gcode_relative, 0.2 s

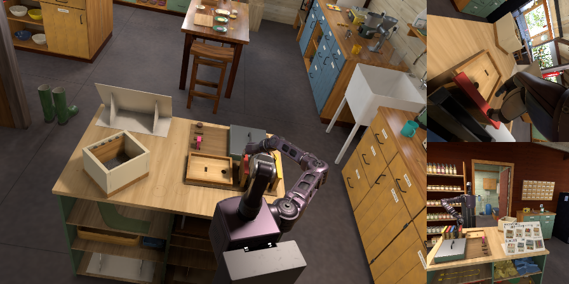R 588 -287 172, 35 -11 -93, 30 95 0, 17, tips 12 19 104, 13 60 105, 5 36 62, -8 34 55, -18 32 50. Base. Camera -500 415 1327, 69 -31 -65, -27 -95 17

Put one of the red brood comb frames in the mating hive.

G91 G1 X0.7 Y0.1 Z-2.4 A0.0 B0.0 C0.0 S16.5
